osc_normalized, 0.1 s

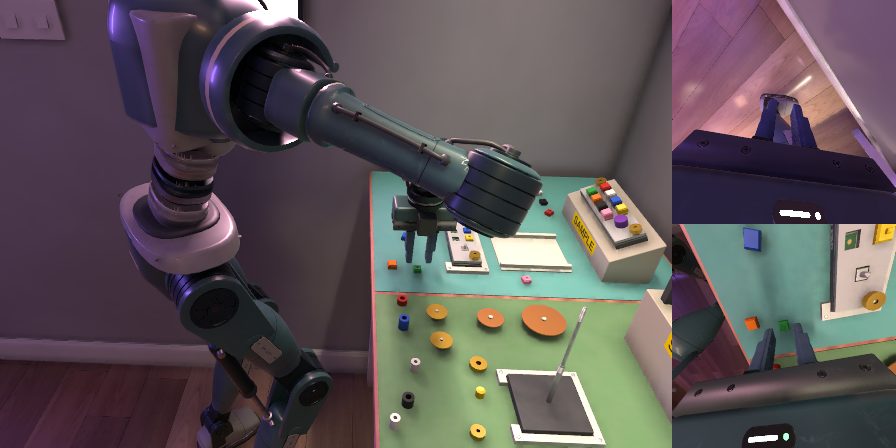R 309 -269 842, 0 0 -100, 83 -55 0, 26. L -7 320 404, -3 -1 -100, 100 1 -3, 21. Base. Camera -250 -831 1454, 45 68 -57, 84 -54 1

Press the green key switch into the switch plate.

[-0.001, 0.000, -0.034, 0.000, 0.000, 0.000, 0.53, 0.000, 0.000, 0.000, 0.000, 0.000, 0.000, 0.63, 0.000, 0.000, 0.000]
